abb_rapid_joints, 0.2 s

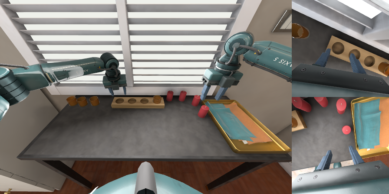R joints 101 57 -84 101 -81 103 -133, 450 -282 173, 1 0 -100, -1 -100 0, 55. L joints 97 31 -96 83 -98 80 -117, 585 160 99, 28 4 -96, 18 -98 1, 62. Torso joints 255. Base. Head 0 38. Camera 116 0 435, 79 0 -62, 0 -100 0
T_ROB_R: MoveAbsJ [100.9,56.8,-84.0,101.3,-81.3,103.4,-133.3], vmax, fine, tool0;
T_ROB_R: g_MoveTo 54.5;
T_ROB_L: MoveAbsJ [97.4,31.3,-96.0,82.6,-97.5,80.3,-117.4], vmax, fine, tool0;
T_ROB_L: g_MoveTo 61.6;
Set_torso [254.9];
Set_base [0.0,0.0,0.0];
Set_head [0.0,38.0];

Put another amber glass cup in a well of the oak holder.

T_ROB_L: MoveAbsJ [97.5,36.8,-96.1,84.0,-97.7,80.4,-119.3], vmax, fine, tool0;
Set_base [0.0,-0.2,0.0];
Set_head [-0.2,38.1];
